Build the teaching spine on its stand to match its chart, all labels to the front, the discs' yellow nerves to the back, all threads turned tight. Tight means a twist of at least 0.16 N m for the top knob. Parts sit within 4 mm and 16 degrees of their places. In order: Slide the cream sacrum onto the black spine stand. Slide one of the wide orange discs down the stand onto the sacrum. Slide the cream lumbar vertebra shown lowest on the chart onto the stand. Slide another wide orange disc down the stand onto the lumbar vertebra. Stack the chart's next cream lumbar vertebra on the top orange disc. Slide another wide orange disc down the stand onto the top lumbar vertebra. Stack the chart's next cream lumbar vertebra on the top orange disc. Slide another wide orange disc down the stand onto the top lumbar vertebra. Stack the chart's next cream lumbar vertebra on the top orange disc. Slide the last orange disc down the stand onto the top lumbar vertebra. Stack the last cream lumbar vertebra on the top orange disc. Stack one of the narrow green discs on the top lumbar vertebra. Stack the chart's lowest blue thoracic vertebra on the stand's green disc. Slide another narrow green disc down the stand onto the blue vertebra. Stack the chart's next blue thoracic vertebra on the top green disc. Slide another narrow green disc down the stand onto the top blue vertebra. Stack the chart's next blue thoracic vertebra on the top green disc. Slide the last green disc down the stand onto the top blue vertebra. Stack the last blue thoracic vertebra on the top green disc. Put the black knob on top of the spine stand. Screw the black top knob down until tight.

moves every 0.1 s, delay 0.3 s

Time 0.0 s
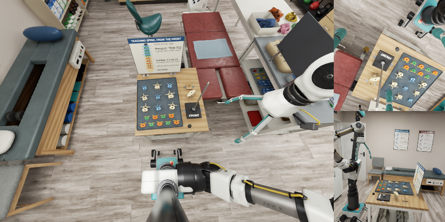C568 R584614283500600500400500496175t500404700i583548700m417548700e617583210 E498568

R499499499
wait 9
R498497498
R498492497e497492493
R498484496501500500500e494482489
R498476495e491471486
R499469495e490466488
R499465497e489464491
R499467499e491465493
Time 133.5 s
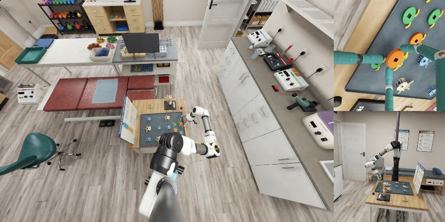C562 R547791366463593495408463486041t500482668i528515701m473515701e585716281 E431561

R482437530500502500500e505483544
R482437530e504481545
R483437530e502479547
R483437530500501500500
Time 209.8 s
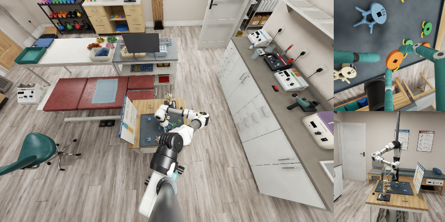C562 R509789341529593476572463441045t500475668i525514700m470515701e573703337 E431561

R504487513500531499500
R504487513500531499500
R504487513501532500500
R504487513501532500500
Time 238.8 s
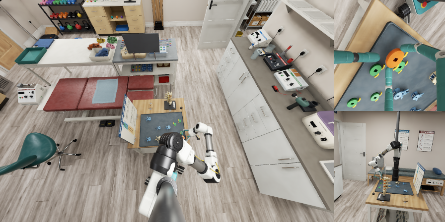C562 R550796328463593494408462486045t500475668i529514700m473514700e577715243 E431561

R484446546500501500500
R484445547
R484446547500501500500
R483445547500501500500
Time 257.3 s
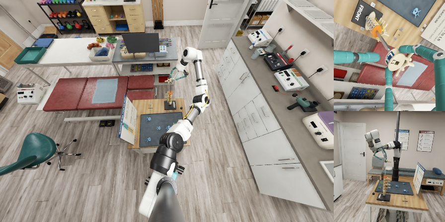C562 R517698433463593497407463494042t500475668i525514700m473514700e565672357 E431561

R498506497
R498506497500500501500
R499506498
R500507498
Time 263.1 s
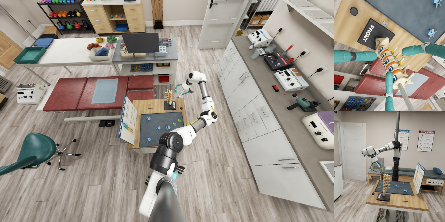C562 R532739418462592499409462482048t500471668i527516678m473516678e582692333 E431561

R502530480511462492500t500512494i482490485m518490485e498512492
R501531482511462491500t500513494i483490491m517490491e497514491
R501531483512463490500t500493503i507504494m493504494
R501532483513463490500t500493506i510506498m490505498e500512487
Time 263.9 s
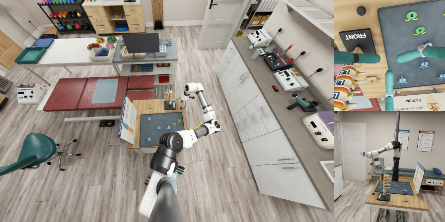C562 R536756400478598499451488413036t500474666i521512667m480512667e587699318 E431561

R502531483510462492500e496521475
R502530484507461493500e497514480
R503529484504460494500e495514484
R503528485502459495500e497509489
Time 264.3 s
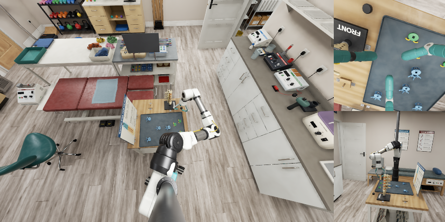C562 R538767394489599506490505401047t500470667i525515668m474515668e587706310 E431561

R502529485500459496500
R503528487500459496500e499503496
R503528486499459496500e497505497
R503528486500459497500e498503498
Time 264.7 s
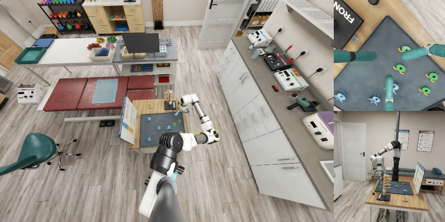C562 R539777390492599508534510407047t500470667i526515668m474515668e586711304 E431561

R502528486499459497500e502497501
R502528486499459496500e500500501
R502527486499459496500e497505500
R501527486500460496500e497504500
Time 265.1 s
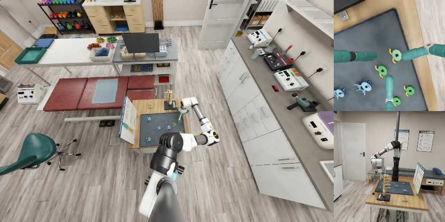C562 R540787385493600504573508432047t500470667i526515668m474515668e586712302 E431561

R502525487500462497500e501499502
R502521489500468497500e503494505
R502517491500475498500e502495506
R500510494500484498500e500497505
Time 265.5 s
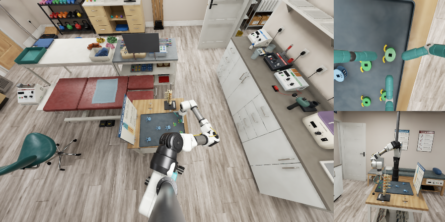C562 R542796381496600501596504471047t500470667i526515668m474515668e586712301 E431561

hold
hold
hold
hold
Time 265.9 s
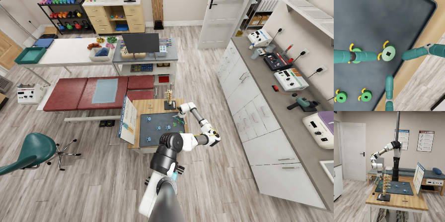C562 R543802378499600500600501502047t500470667i526515668m474515668e587710301 E431561

hold
hold
R498498500
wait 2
R499499500t500505500i496497500m504497500
hold
Ri496498500m504498500
Rt500504498i495498498m505498498
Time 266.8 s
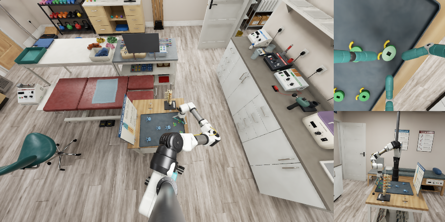C562 R543803378500600500600500505047t500471667i526515668m474515668e587710301 E431561

Rt500501500i499500500m501500500
hold
Rt500498501
hold
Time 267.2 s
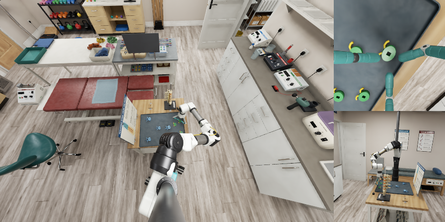C562 R543803378500600500600500505033t500477666i520512667m480512666e587710302 E431561

hold
Ri495497503
hold
Ri495497503
Ri495497503
Ri495497503
Ri495497503
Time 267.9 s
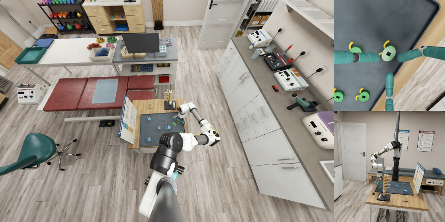C562 R543803378500600500600500505033t500475667i517510670m479512667e587710302 E431561

Ri495497503
Ri497498503
Ri500500503
Ri502501504
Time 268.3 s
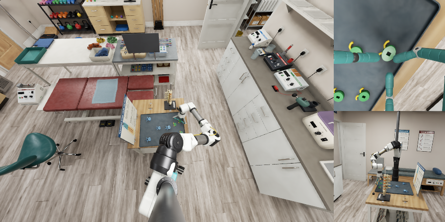C562 R543803378500600500600500505029t500475667i511507674m479512667e587710302 E431561

Ri503501504
Ri503501504
Ri503502504
Ri503502504
R499493499i503502504e498503502
R498482499500500499500i504502504e497506499
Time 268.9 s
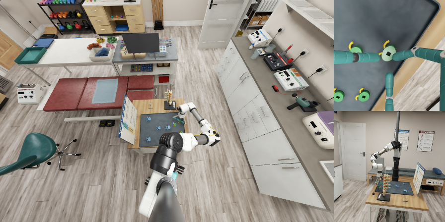C562 R543803378500600500600500505030t500475667i513507682m479512667e587710302 E431561

R497471498i504502503e497505498
R496464496500501499500i504502503e498503498
R494467494500503499500i504502503e496507496
R492478491500505500500i503502503e492512493
R490489489500507500500i503502503e490515492
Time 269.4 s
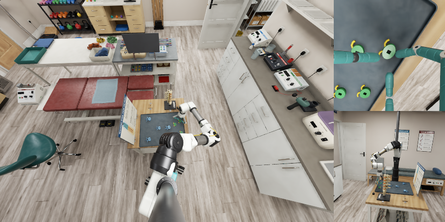C562 R543799378500600500600500505033t500475667i518510687m479512667e587711300 E431561

R489496488499507500500i504502503e492513493
R489499487500507500500i504502503
R489499487500507500500i504502503
R490502488500507500500i504503503
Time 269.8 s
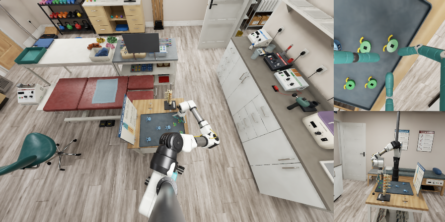C562 R541791376500600500600500500037t500475667i522513691m479512667e586714297 E431561

R492507490500506500500i504503503
R494511493i504503502
R496513496i504502502
R497511498i504502502
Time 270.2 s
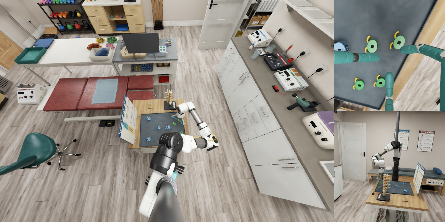C562 R538791372500600500600500492041t500475667i528516695m479512667e584716294 E431561

R498507499i503502502
hold
hold
hold
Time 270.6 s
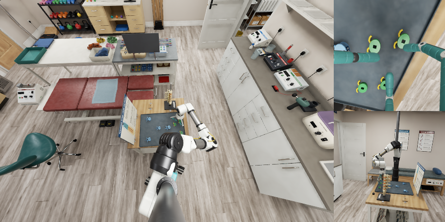C562 R536795370500600500599500489045t500475667i533519698m479512667e583718293 E431561

R499506499
R499514499
R499519499e493508501
R500519499e492509501
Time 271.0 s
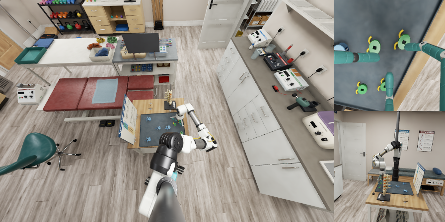C562 R536796370500600500599500489047t500475667i535520699m479512667e583718293 E431561

R500513500
hold
hold
hold
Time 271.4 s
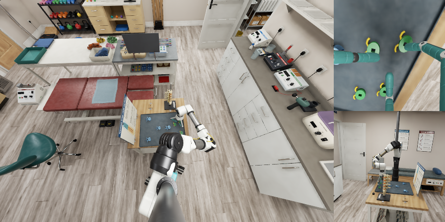C562 R536801370500600500599500489047t500475667i535520699m479512667e582720292 E431561

hold
R498500499
R498501499
R499503499
R499504499
R499505499
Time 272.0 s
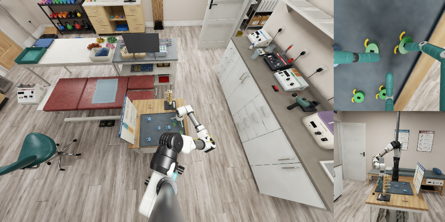C562 R536803370500600500599500489047t500475667i535520699m479512667e581721292 E431561

R499505500
R499504500
hold
R499499499i502500501
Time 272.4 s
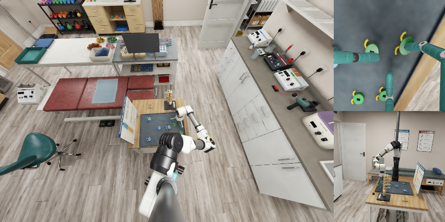C562 R536804370500600500599500489047t500475667i535520699m479512667e581721292 E431561

Ri504500501
Ri505500502
Ri505500501
Ri504500501
hold
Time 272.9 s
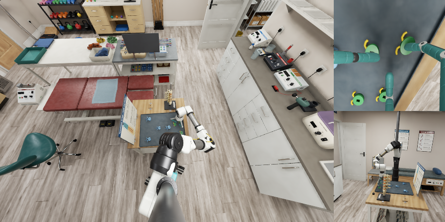C562 R536805370500600501599500489047t500475667i535520699m479512667e581721292 E431561

Ri500501500
Ri498501499
Ri497502499
Ri495502499
hold
R497499497i497500500
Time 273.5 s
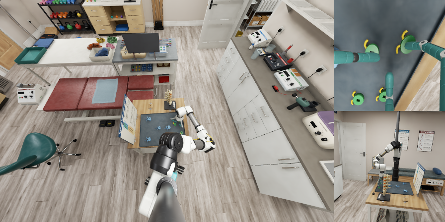C562 R536805370500600501599500489048t500475667i536520700m479512667e581721292 E431561

R495499495i500498501
R493499493i503497502
R493500493i506496502
R495500494i506496502
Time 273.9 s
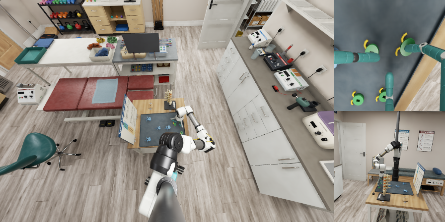C562 R536805370500600500599500489046t500475667i532522699m479512667e581721292 E431561

Ri505496501
Ri502498499
Ri498500498
Ri495504498
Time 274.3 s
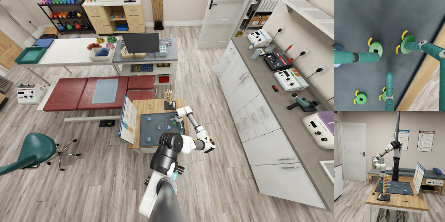C562 R535805369500600501599500489048t500475667i537519701m479512667e581721291 E431561

Ri491506498
R499496499i491507498
R499491500i493505500
R499483500i500499502
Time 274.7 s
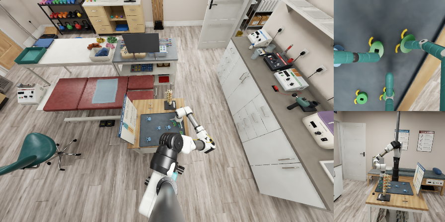C562 R534805368500600501599500489047t500475667i537518699m479512667e581722291 E431561

R499477500i505496502
R498474499i506495501
R498474499i504497500
R499479499e502496505
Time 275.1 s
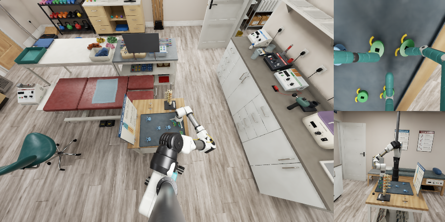C562 R534803368500600500599500489045t500475667i528525698m479512667e581721291 E431561

R499486499
hold
hold
hold
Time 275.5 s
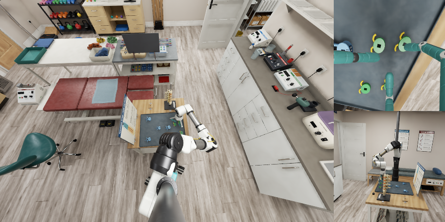C562 R534795368500600501599500489046t500475667i534520699m479512667e583718292 E431561

Rt500495500i497498492m495503500
Ri495497473
Rt500496500m496502500
Ri500500483
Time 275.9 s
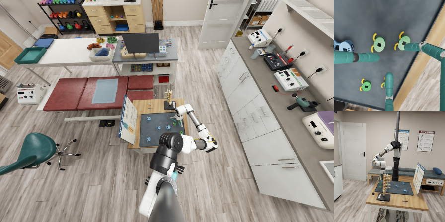C562 R534794368500600500599500489046t500475667i534520699m479512667e583718292 E431561

Ri498499491
hold
Ri498499497
hold
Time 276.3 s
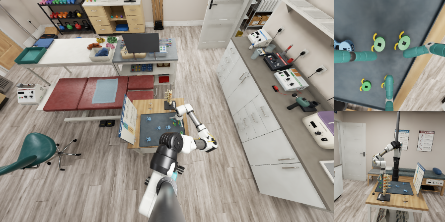C562 R534794368500600500599500489049t500470667i529517672m474515667e583718292 E431561

hold
R503504504500498500500
R508509508500496500500
R514515513500493500500
R517518515500491500500
R517518515500490500500
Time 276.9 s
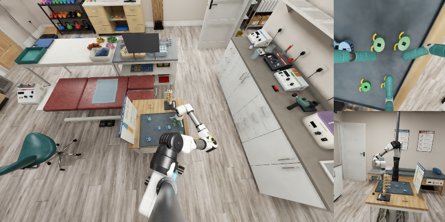C562 R535795369500600500600500490047t500470667i526515667m474515667e583718292 E431561

R514515513500492500500
R509510508500495500500
hold
hold
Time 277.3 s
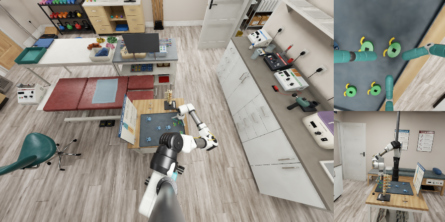C562 R540800373500600500600500500047t500470667i526515667m474515667e584717295 E431561

hold
hold
R499508500
R499517500500499500500e492510501
R498524500
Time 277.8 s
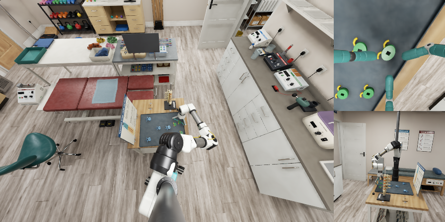C562 R542803375500600500600500503047t500470667i526515667m474515667e584716296 E431561

R498526499
R499524499
R499520499
R499513499
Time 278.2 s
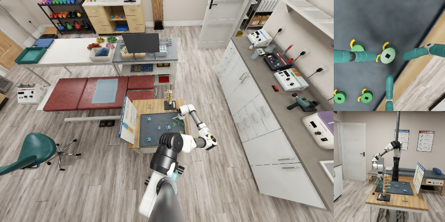C562 R542807375499600499600501503047t500470667i526515667m474515667e582718296 E431561

hold
hold
hold
Rt500502500i498498500m502499500
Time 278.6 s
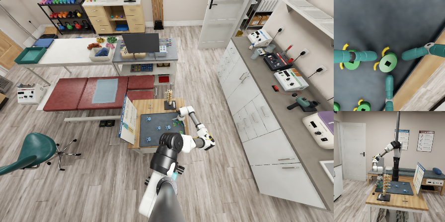C562 R542814375499600499600501504047t500470667i526515667m474515667e580721296 E431561

Rt500504500i496497500m504498500
hold
Rt500504501i496498500m504498500
Rt500504501i496498500m504498500
Rt500504501i496498500m504498500
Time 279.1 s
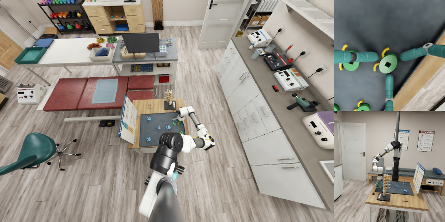C562 R542814375499600500600501504041t500473667i523513667m477514667e580721296 E431561

Rt500504501i496498501m504497501
Rt500504501i496498501m504497501
Rt500501500i499499499m501499499
Rt500501499i498499498m502499498
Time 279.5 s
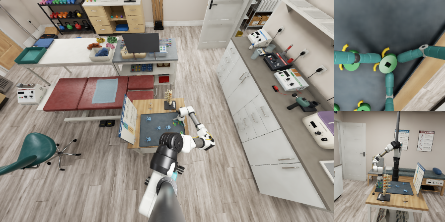C562 R542814375499600500600501504031t500478667i519511667m481511667e580721296 E431561

hold
hold
hold
R500490499
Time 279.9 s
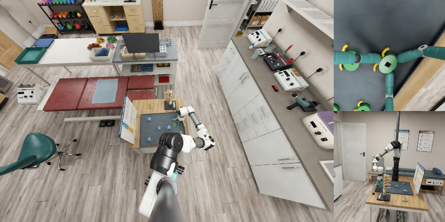C562 R542814375499600500600501504029t500479667i518510667m482511667e580721296 E431561

R499478500
R498461502501500500500e508490504
R495448505e510487507
R492438510502500500500e510485513
R489433515502500500500e509483521
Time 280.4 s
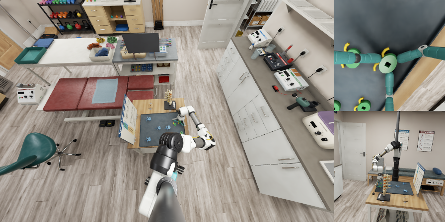C562 R542811375499600500600501504029t500479667i518510667m482511667e581720296 E431561

R485431520503500500500e506483527
R484431522503500500500e504483531
R483431523503499500500e501483535
R483431524503499500500e500482537
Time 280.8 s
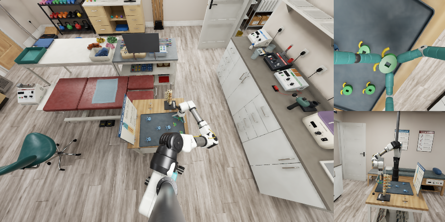C562 R540791379499600502600501504029t500479667i518510667m482511667e585715298 E431561

R482431524503499500500e498482539
R483432524503500500500e496481540
R482432523503500500500e494480541
R483431523503500500500e492478543
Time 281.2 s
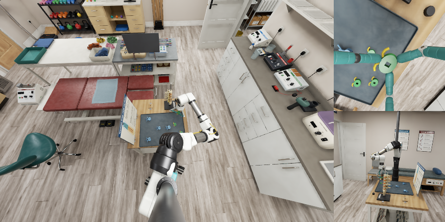C562 R535770387499600506600501504029t500479667i518510667m482511667e586710307 E431561

R483431524503499500500e490477544
R483431524504499500500
R483432524
R482432523504499500500
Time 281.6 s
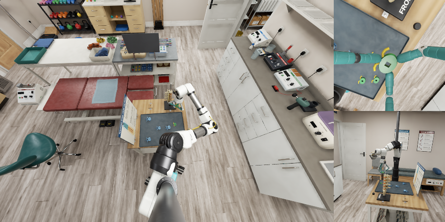C562 R529748395498600509600501505029t500479667i518510667m482511667e585703320 E431561

R482432525
R482434528e483460544
R481441537499500499500e479452547
R480452547496500499500e472448549
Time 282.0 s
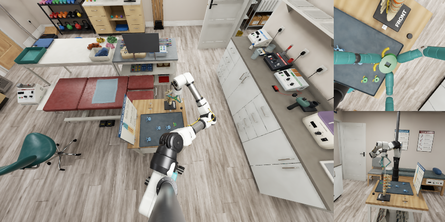C562 R524726403498599513600501506029t500479667i518510667m482511667e581695333 E431561

R480468556493500499500e464450549
R481482559491500499500e456458547
R485493552491500499500e456468540
R489497541493500499500e461477531
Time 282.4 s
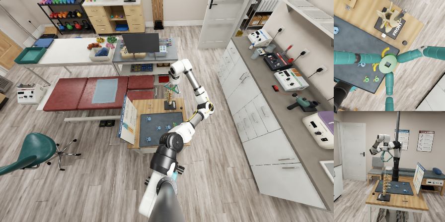C562 R518708415498599511600501506029t500479667i518510667m482511667e574681348 E431561

R494498525496500500500
Rt500502499i499498499
hold
hold
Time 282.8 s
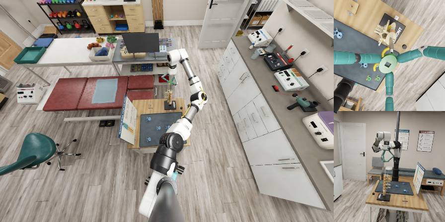C562 R514705431499600500600501506029t500479667i518510667m482511667e561669360 E431561

hold
hold
hold
R500499498
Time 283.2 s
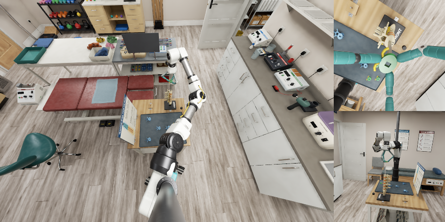C562 R513705433499600500600501506029t500479667i518510667m482511667e558668362 E431561

R501499498
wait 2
R502505498500499501500
R503511498499498502500
R503517498
R502519498
